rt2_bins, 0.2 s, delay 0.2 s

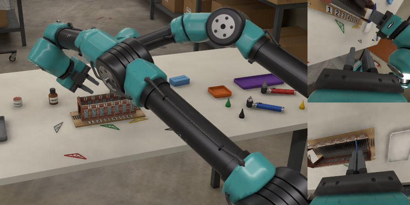R 832 -92 96, 16 -8 -98, -41 -91 1, 1. L 793 86 177, -17 -72 -67, -10 -66 74, 22. Camera -307 872 784, 64 -62 -45, -69 -72 1

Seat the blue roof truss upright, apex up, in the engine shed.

0 128 128 128 128 129 128 255 128 128 128 128 128 128 196
